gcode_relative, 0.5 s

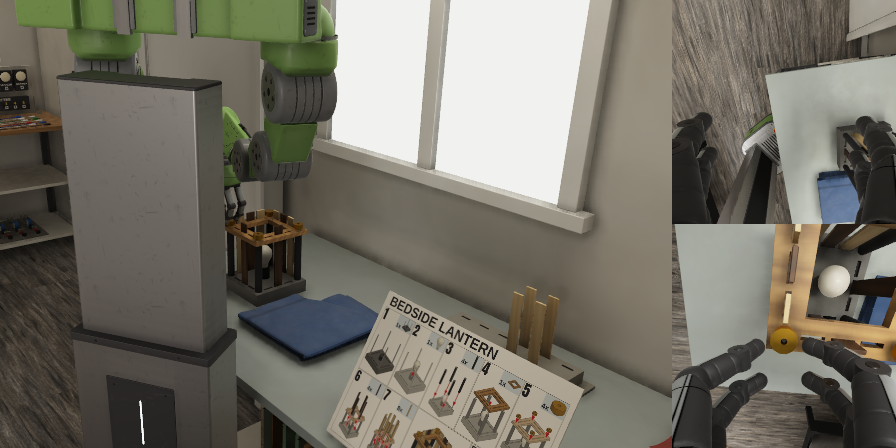R 511 170 220, -1 0 -100, -40 -92 0, 33, tips 18 -25 146, 18 25 146, -18 25 147, -18 -25 146. L 469 423 341, 0 -1 -100, 75 -66 0, 126, tips 18 74 147, 18 -74 147, -18 -74 147, -18 74 147. Base. Camera -1037 -604 826, 90 26 -34, 29 -95 4

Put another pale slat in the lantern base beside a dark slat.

T1 G91 G1 X0.4 Y0.4 Z-13.6 A0.0 B-0.3 C-1.4 S33.2
